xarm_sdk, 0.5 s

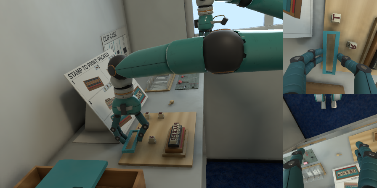R 481 0 222, 0 0 -100, 0 100 0, 126, tips 0 -75 146, 12 74 147, -12 74 147. L 616 429 49, 2 1 -100, -94 -34 -2, 34, tips 0 26 145, 12 -25 147, -12 -25 147. Camera 193 975 446, 51 -78 -35, -86 -50 -15
right.set_servo_cartesian([480.8, 0.0, 221.6, 180.0, -0.1, 179.9])
right.set_gripper_position(850)
right.move_thumb(0.0, -74.9, 145.6)
right.move_index(11.5, 73.6, 146.7)
right.move_middle(-11.5, 73.6, 146.7)
left.set_servo_cartesian([615.6, 429.3, 49.4, -178.6, 0.0, -70.1])
left.set_gripper_position(230)
left.move_thumb(0.0, 26.1, 145.0)
left.move_index(11.5, -25.1, 146.7)
left.move_middle(-11.5, -25.1, 146.5)

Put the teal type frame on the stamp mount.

right.set_servo_cartesian([480.0, -0.2, 221.9, 180.0, 0.0, 179.9])
left.set_servo_cartesian([531.8, 380.9, 83.1, -184.3, 1.7, -72.9])
left.set_gripper_position(131)
left.move_thumb(0.0, 17.6, 142.5)
left.move_index(11.5, -17.6, 145.4)
left.move_middle(-11.5, -18.7, 145.3)
